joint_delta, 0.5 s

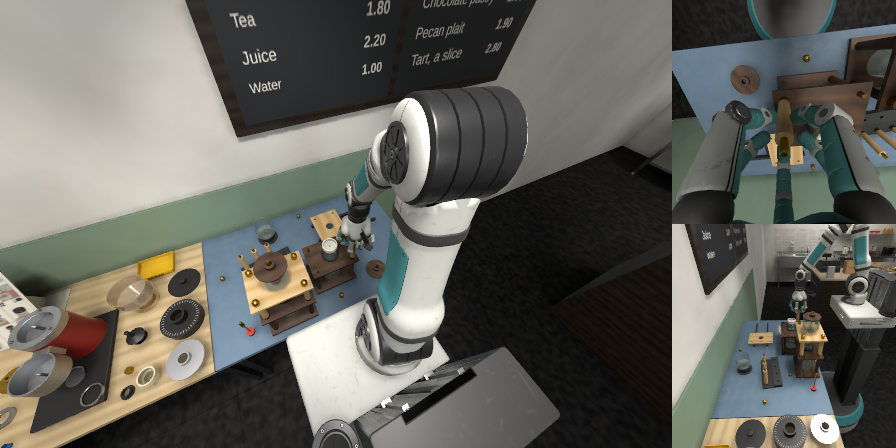R joints 16 7 139 0 35 -46, 389 -96 283, 0 0 -100, 87 49 0, 36, tips 0 -26 146, 24 -8 146, 15 21 146, -15 21 146, -25 -8 146. Torso joints 852. Base. Head -25 52. Camera 9 155 972, 56 -26 -79, -42 -91 0

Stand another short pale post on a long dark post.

R500469495500536500501t500499500i502500500m501500501r499500501l500500501 B500500500
